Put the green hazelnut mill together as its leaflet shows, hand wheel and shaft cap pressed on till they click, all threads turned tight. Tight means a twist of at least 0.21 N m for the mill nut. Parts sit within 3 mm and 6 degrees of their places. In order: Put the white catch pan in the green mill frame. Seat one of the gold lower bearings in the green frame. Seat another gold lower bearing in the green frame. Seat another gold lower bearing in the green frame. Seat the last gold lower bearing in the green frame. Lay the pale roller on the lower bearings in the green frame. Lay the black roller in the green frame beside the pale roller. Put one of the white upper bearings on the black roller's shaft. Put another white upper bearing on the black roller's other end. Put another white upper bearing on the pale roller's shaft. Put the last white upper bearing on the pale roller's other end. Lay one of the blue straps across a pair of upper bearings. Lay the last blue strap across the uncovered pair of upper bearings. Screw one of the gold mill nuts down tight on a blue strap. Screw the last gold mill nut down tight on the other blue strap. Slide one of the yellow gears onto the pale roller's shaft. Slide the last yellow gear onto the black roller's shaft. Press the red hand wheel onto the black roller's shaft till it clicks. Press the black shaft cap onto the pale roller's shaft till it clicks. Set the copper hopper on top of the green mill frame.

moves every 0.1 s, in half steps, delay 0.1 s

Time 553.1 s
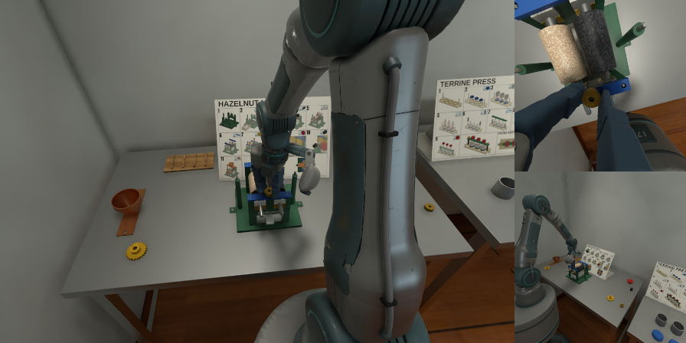C542 R509642384500600500584500445027e525508320

R489498488498620501500
R489498491500622503500
R486498493500622503500
R486498496501622502500
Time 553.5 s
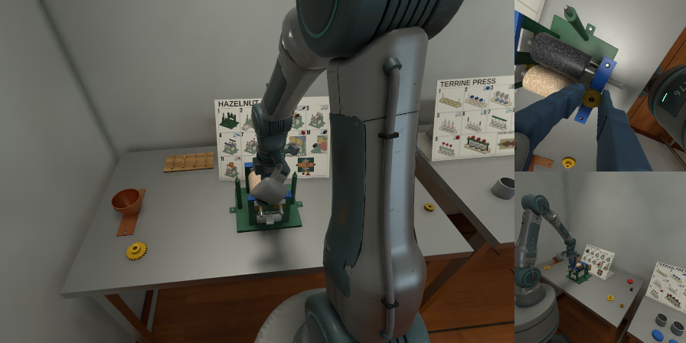C542 R506642382501600500504500400027e523508319

R487498501501622502500
R489498502501624502500
R490498506501624502500
R492498509501622502500
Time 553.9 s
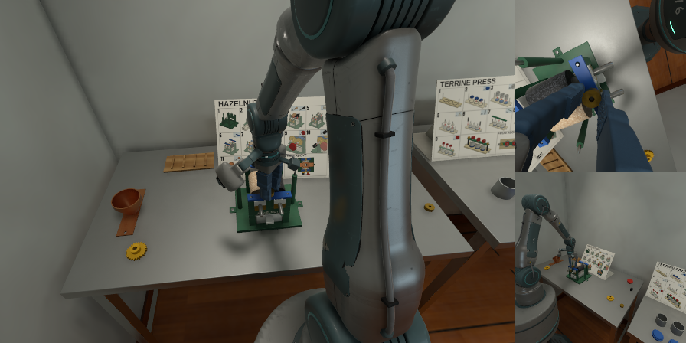C542 R504642383501600500433500425027e523509320

R495498510501622502500
R499498511502624499500
R502498511502624499500
R505498512502622499500
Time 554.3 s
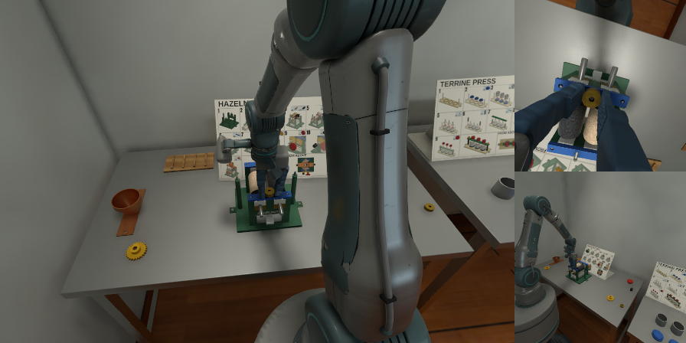C542 R503642386500600500400500504027e522509322

R508498509502622499500
R511498509502622499500
R514498507502622499500
R514498504500622497500
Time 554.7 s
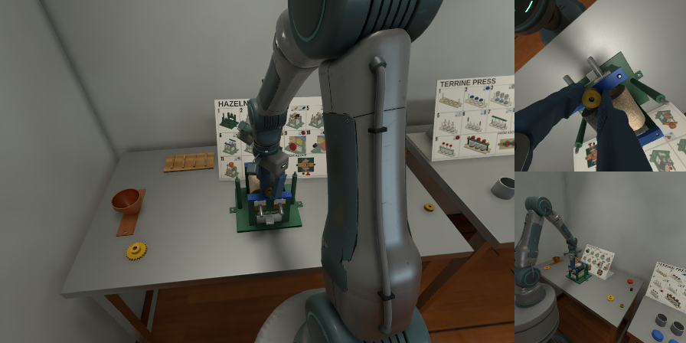C542 R504642388500600500439500580027e522510324

R516498500499622498500
R516498497499622498500
R516498494499620498500
R515498492499618498500
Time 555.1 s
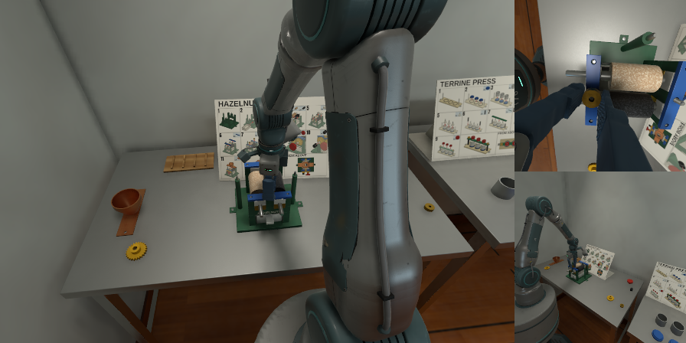C542 R507642389500600500523500597027e523510324

R512498489499610498500
R509498489499592498500
R506498492499556498500
R503498495
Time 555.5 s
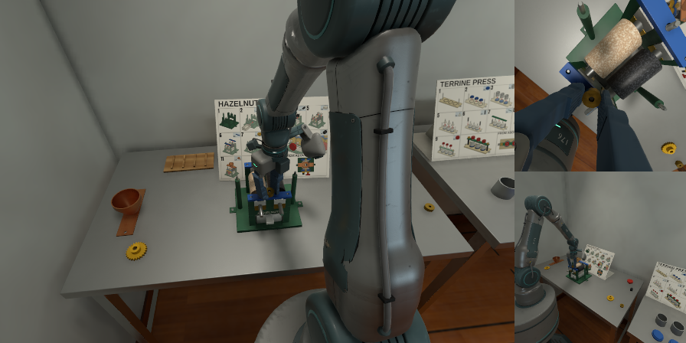C542 R509642387500600501585500553027e524509322

hold
hold
R503498497498500501511
hold
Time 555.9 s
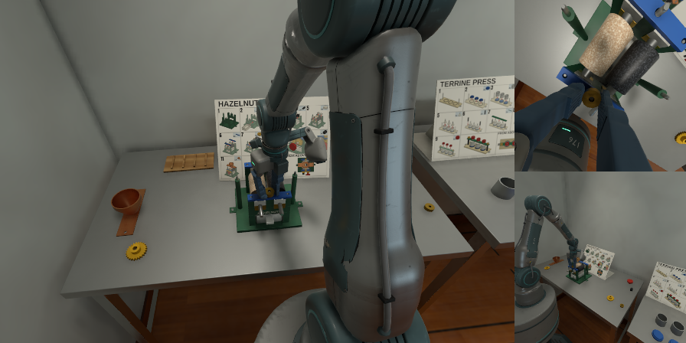C542 R509642387500600501589500545027e524509322

hold
hold
R498498501500480500500
R499498508502444499500
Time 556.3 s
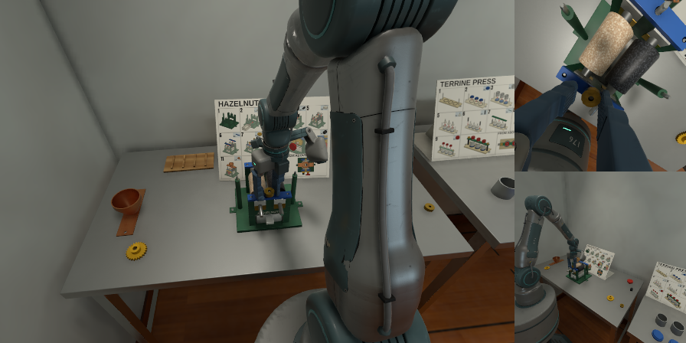C542 R509642387500600500589500545038e525509323

R496498511502412499500
R491496511500392500500
R487496506500382500500
R484498503500378500500
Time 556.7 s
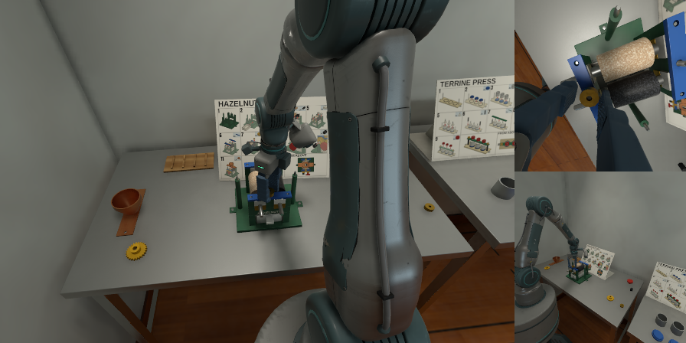C542 R508642389501600500543500590038e524510324

R483498499501378502500
R482498495500378503500
R484498490500380500500
R485498489500380500500
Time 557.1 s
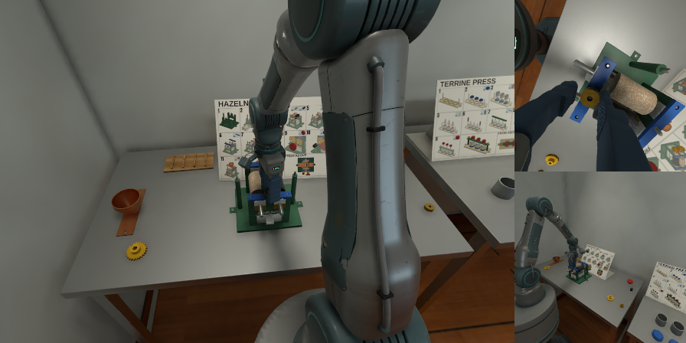C542 R504642389500600500457500590038e522510324

R488498486501378502500
R493498483500378503500
R496498480498380501500
R498498480500380500500
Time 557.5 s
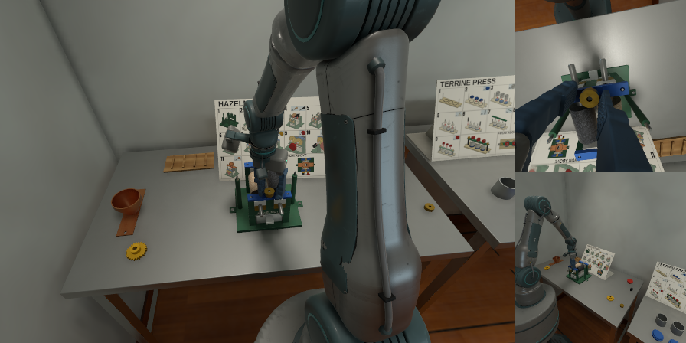C542 R502642386500600500403500525038e521510323

R503496482500378500500
R507496481500378500500
R511498482498380501500
R514498485498380501500
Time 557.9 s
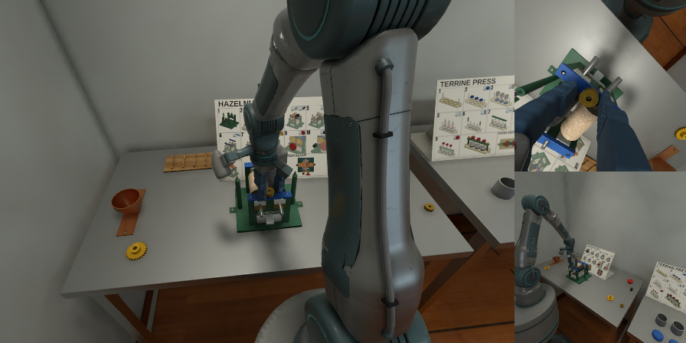C542 R502642383500600501419501441038e522509320

R516498488500378500500
R519498491500378500500
R520498496500380500500
R520498501499380498500
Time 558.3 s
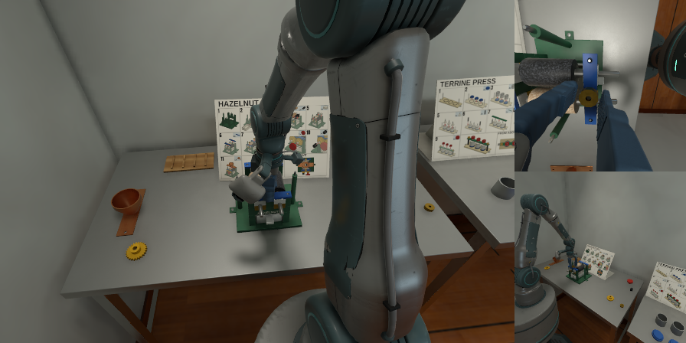C542 R506642381500600501494501400038e523508318

R518498503500378500500
R517498507500378500500
R512498511502386499500
R505498512502396499500
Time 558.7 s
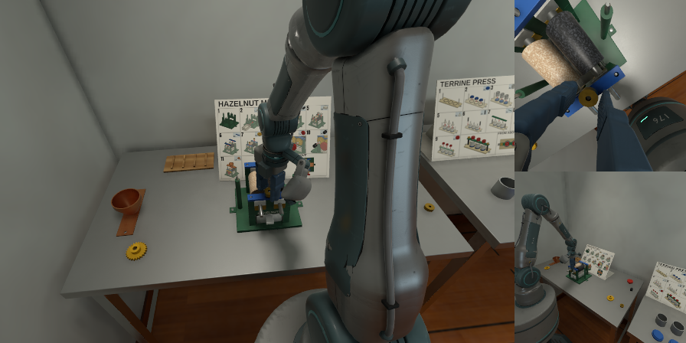C542 R509642382499600500573501431038e525508319

R501498510500424500500
R501498504500464500500
R500498500
hold
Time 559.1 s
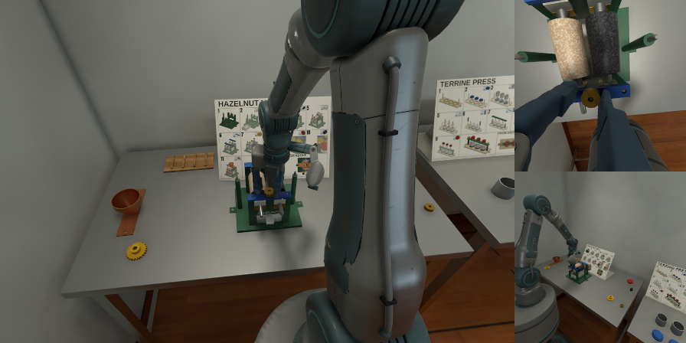C542 R509642384500600500595500469038e525509321

hold
hold
R500498497500500500462
hold
hold
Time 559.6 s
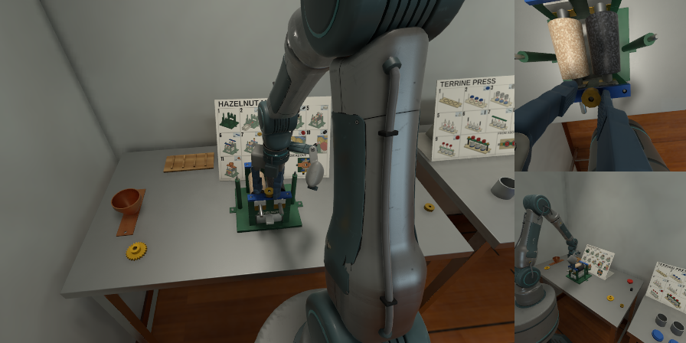C542 R509642384500600500595500469038e525509321

hold
hold
hold
R503496497500506500500
R502496493500536500500
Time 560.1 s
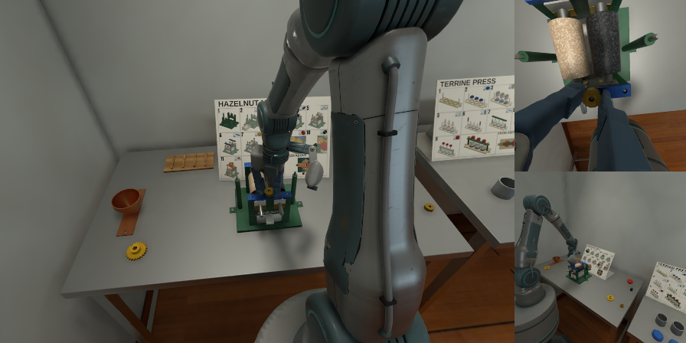C542 R509642384500600500595500469027e525509321

R499498490500572500500
R497498487500600500500
R494498487500616500500
R491498489500622500500
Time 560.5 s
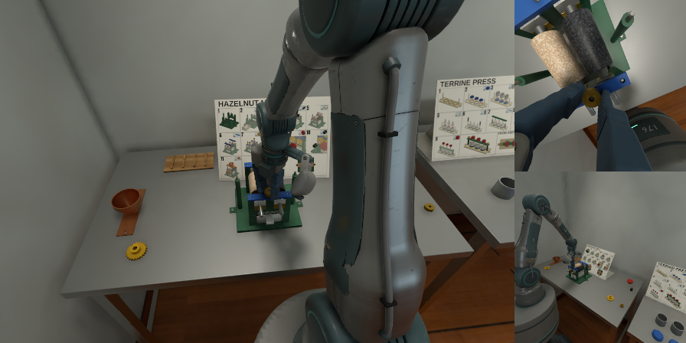C542 R508642383500600500572500431027e524508320

R489498491500622500500
R489498494500622500500
R487498498500624500500
R489498499500624500500
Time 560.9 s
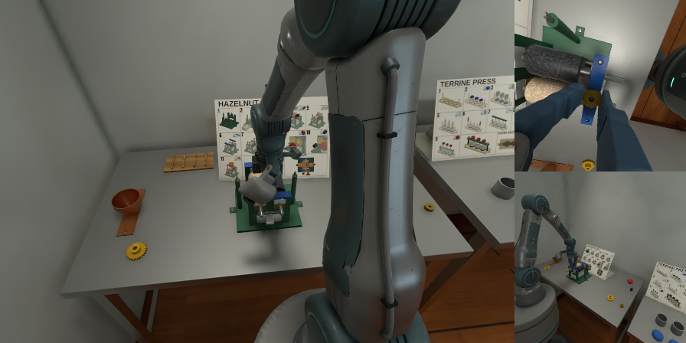C542 R506642382500600500493500400027e523508319

R490498504501622502500
R491498505501622502500
R494498508501624502500
R497498508500624500500
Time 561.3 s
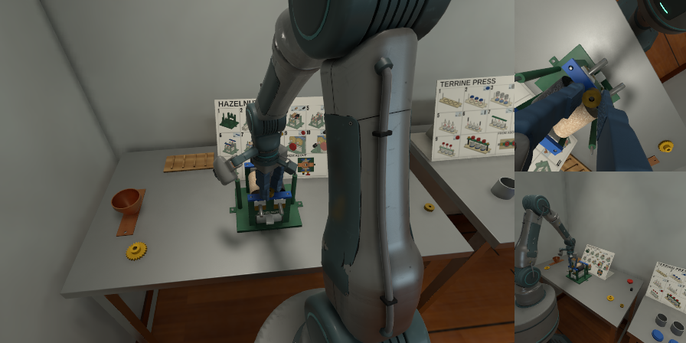C542 R503642384500600500419500442027e522509321

R498498510500624500500
R502498511502622499500
R505498509502622499500
R508498509502624499500
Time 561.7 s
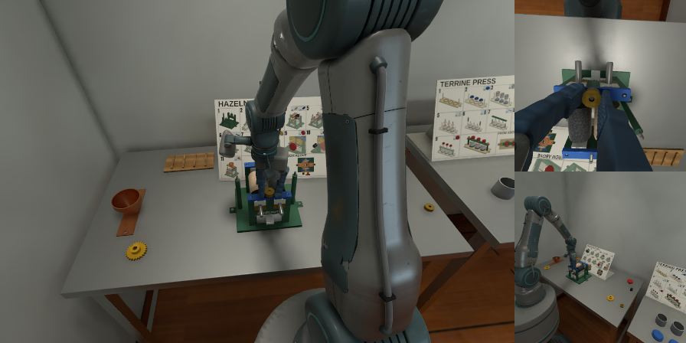C542 R503642387500600500403500525027e522510323

R509498508502624499500
R512498505502624499500
R514498504499624498500
R516498500499622498500
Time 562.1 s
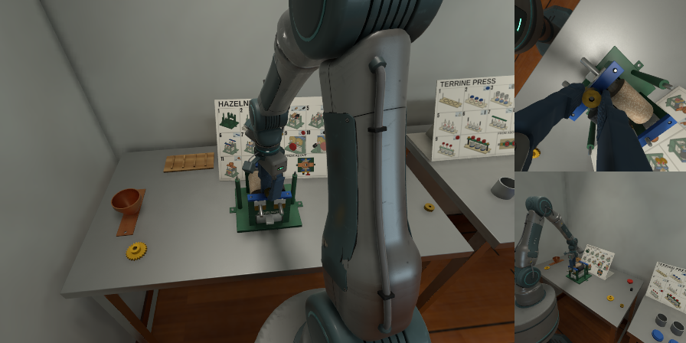C542 R505642389500600500458500591027e523510324

R516498497499622498500
R516498494499622498500
R513498491499620498500
R512498489499608498500
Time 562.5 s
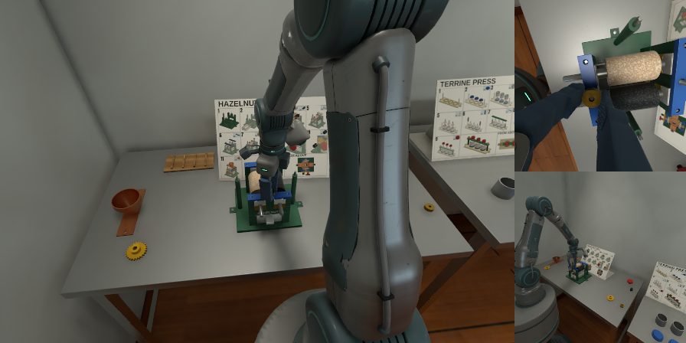C542 R508642388500600501554500584027e524510323

R508498491499592498500
R505496493499556498500
hold
hold
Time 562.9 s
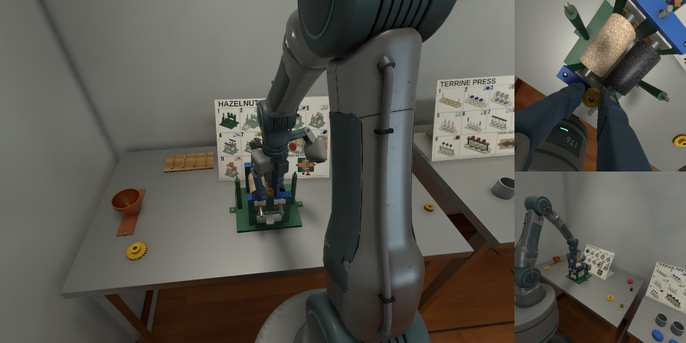C542 R509642387500600501589500545027e524509323

hold
R502496499500500500511
hold
hold
hold
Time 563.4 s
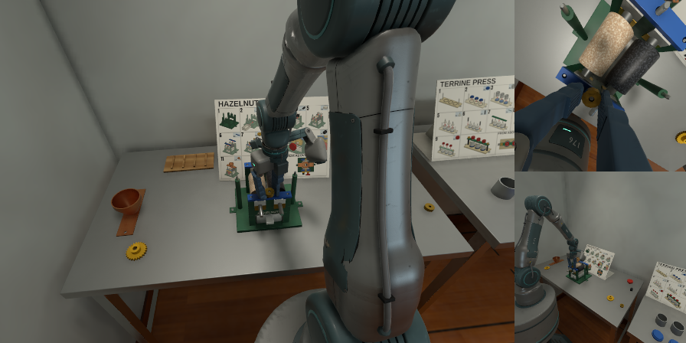C542 R509642387500600500590499544036e524509323

R500498500500480500500
R501498507500446500500
R498500510498412501500
R491498511498392501500
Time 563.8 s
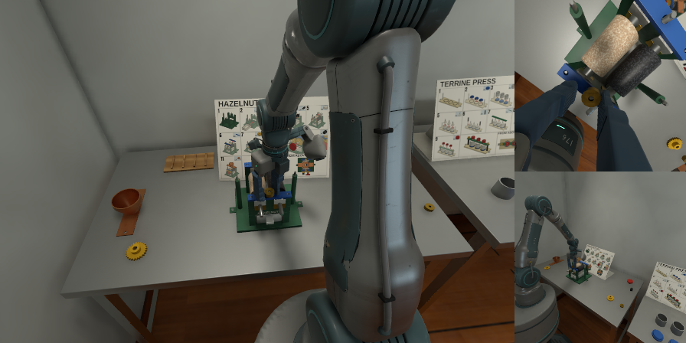C542 R509642388501600500581499559038e524510323

R485498508501382502500
R484498503501378502500
R483498499501378502500
R483498496500378500500
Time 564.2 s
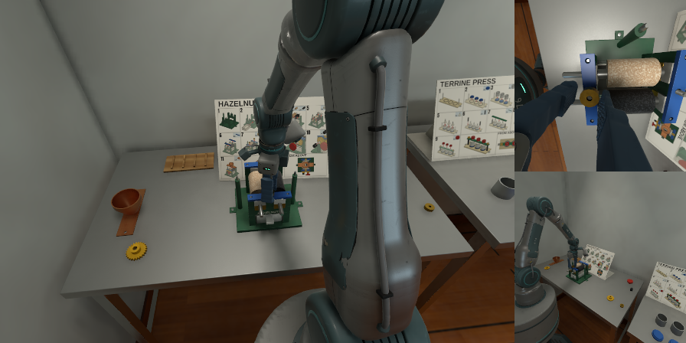C542 R507642390500600500512500599038e523510325

R484498490500380500500
R484498488501380502500
R487496485501378502500
R493496483501378502500
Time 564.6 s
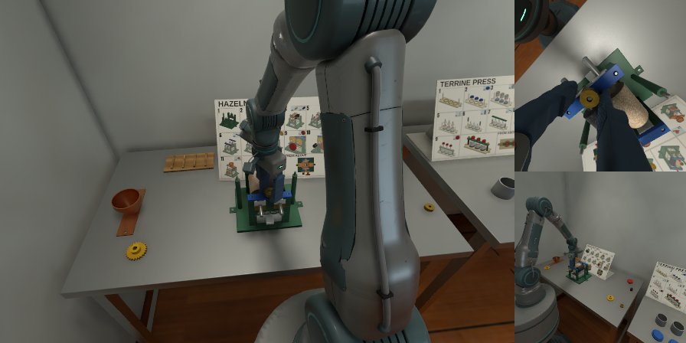C542 R503642388501600500431500572038e522510324

R497498481498380501500
R500498482498380501500
R503498482500378500500
R507498481500378500500
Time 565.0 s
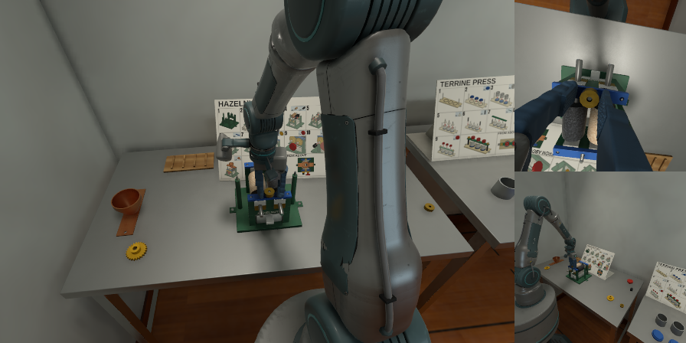C542 R502642385500600500400500493038e521509322

R510498481500380500500
R514498485498380501500
R516498488498378501500
R519498491500378500500
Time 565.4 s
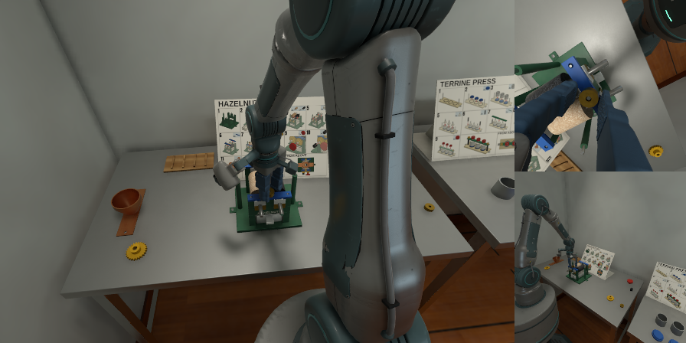C542 R503642382500600501442501419038e523508319

R520498496500380500500
R518498500500380500500
R517498504500378500500
R517498507502378499500
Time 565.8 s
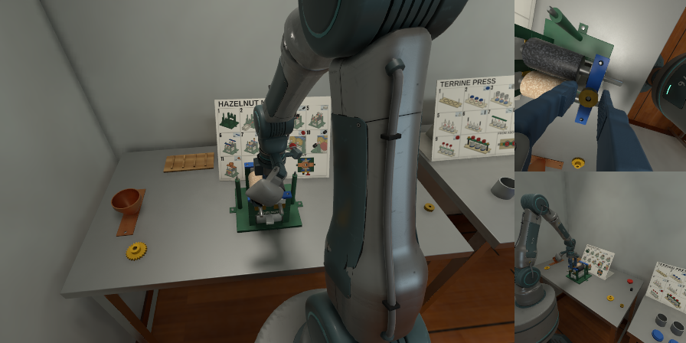C542 R507642381499600500525500403038e524508319

R514498509502386499500
R506498513502396499500
R501496510500424500500
R498496504499464498500
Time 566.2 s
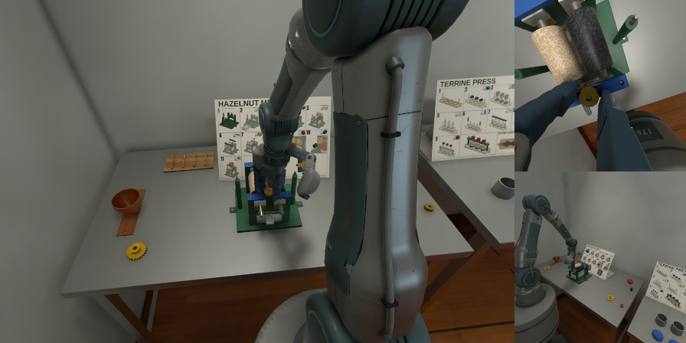C542 R510642383499600500588501453038e525508320

hold
hold
R502498499
R502498499501500502462
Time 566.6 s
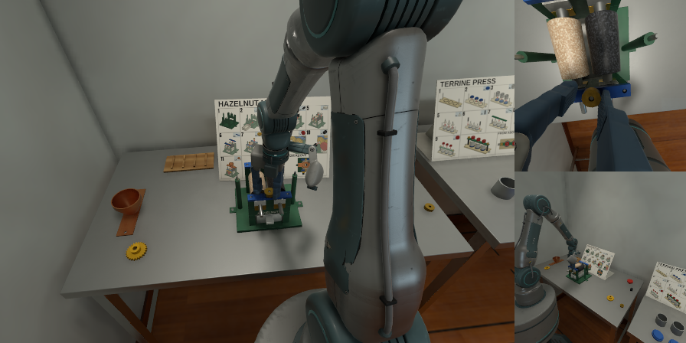C542 R509642384500600500595500468038e525509321

hold
hold
hold
hold
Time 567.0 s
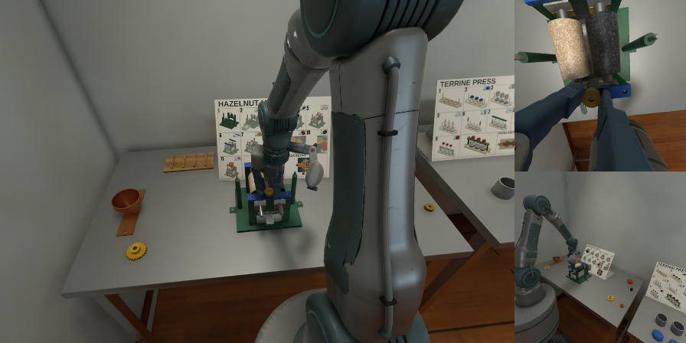C542 R509642384500600500595500468027e525509321

hold
R500498494500518500500
R501498492500552500500
R498498489500582500500
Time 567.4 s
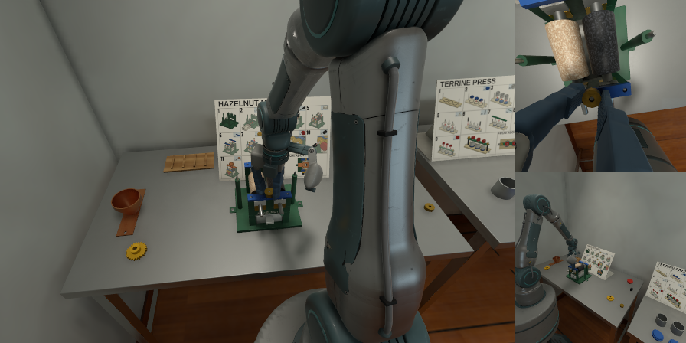C542 R509642384500600500591500459027e525509321

R495498486500602500500
R492498488500610500500
R491498489500614500500
R489498491500614500500
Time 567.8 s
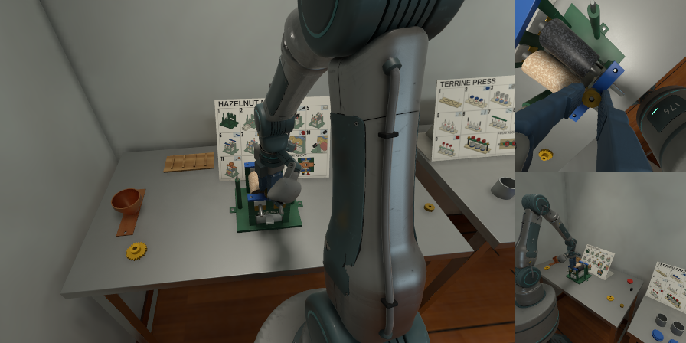C542 R507642382500600501541500409027e524508319

R488498495500614500500
R487498498500614500500
R489498499501614502500
R489498502501614502500
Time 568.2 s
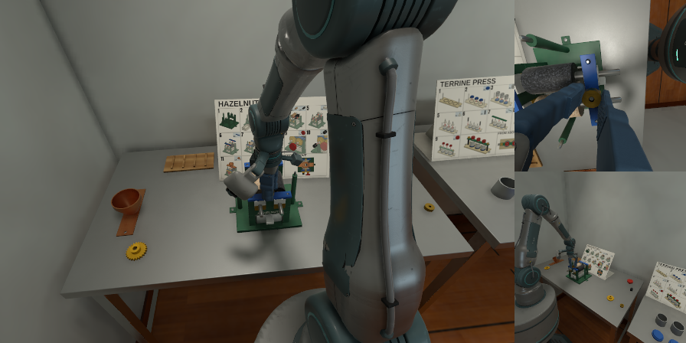C542 R505642382501600500461501408027e523508320

R491498505501614502500
R492498507501616502500
R495498510501616502500
R498498510500614500500
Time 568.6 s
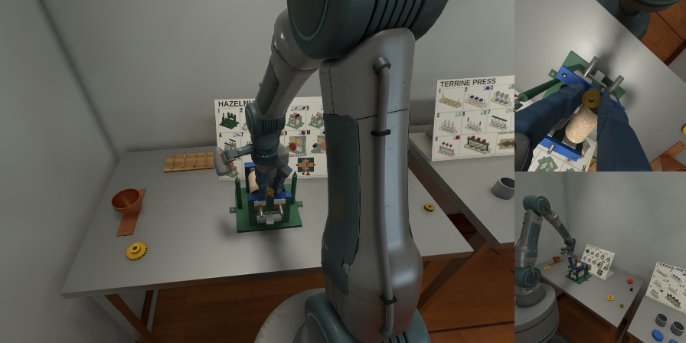C542 R503642385500600500403500476027e522509322

R501498510500614500500
R504498510502616499500
R506498510502616499500
R508498509502616499500
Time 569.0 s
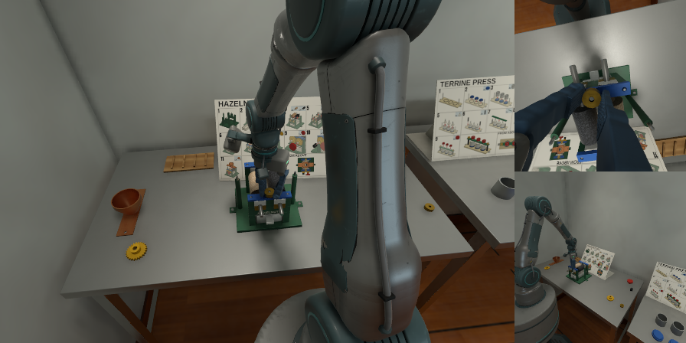C542 R503642387500600500411500546027e522510323

R511498506502616499500
R512498505500608500500
R511498501500594500500
R510498499499578498500
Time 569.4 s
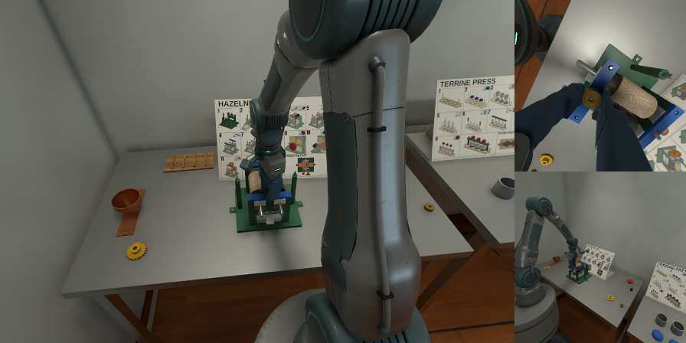C542 R505642389499600500470500595027e523510324

R509498498499562498500
R509498498499548498500
R507498496499536498500
R505498496499524498500
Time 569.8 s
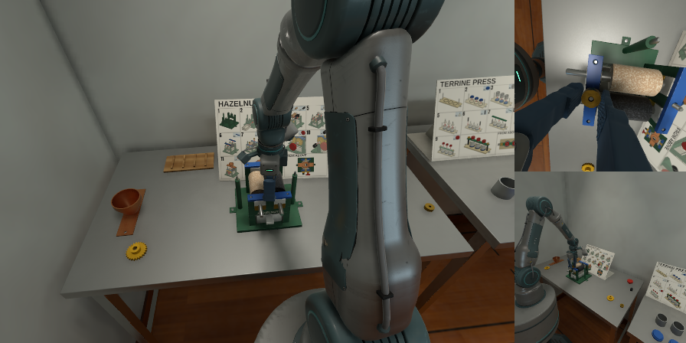C542 R506642389500600500509500600028e523510324

hold
R500498494500504500500
hold
hold
R503498495500522500500
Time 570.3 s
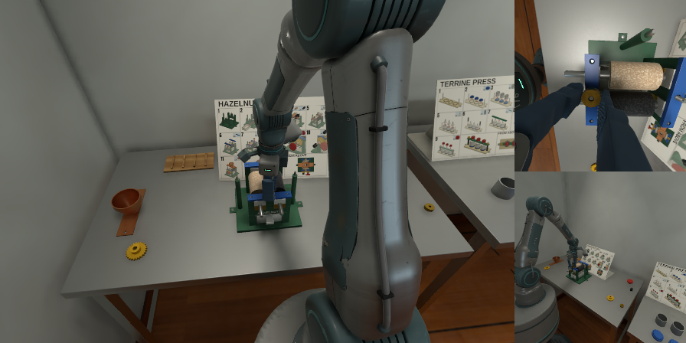C542 R507642389500600500516500599028e523510324

R506498495500544500500
R508498493500554500500
R506498492497552500500
R503498495497534500500
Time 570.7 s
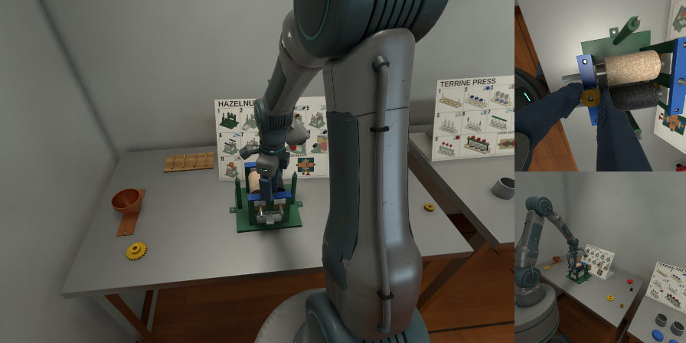C542 R508642389500600501539499592029e524510324

hold
hold
hold
R500498497500498500510
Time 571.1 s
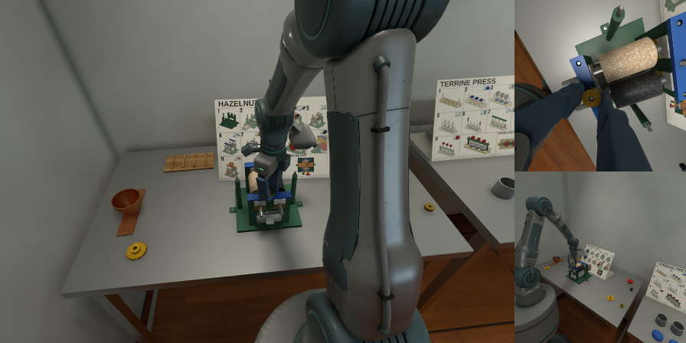C542 R508642388500600500553500585027e524510324

hold
hold
hold
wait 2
R502470499
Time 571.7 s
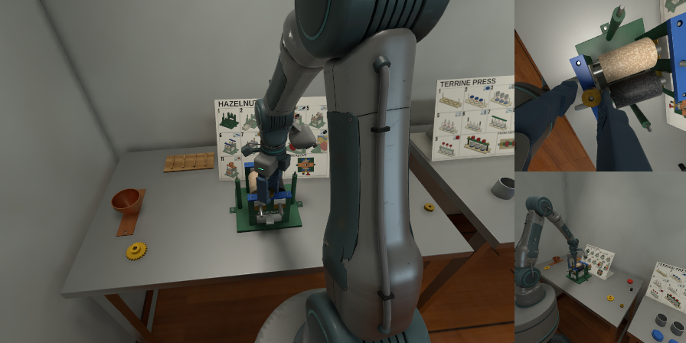C542 R508642388501600500552499585037e524510324

R508444501500496500500
R538448501500482500500
R575478503500468500500
R600504508498458501500
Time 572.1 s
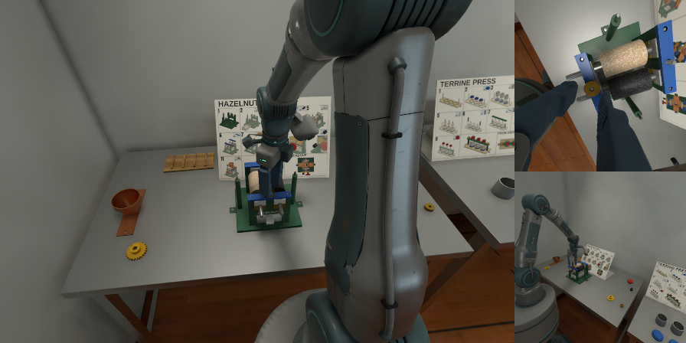C542 R511635389501600500547499588038e526508319

R609516508500452500500
R612524506500450500500
R612528506502450499500
R612528506502450499500
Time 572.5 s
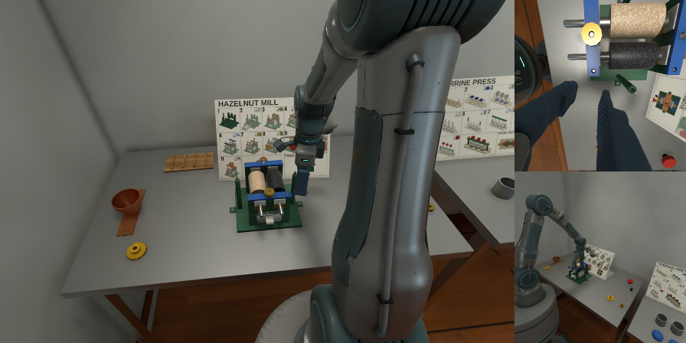C542 R532637391499600500516500599037e533508321

R612528506502450499500
R610528507502450499500
R610528507500450497500
R610528507500450497500
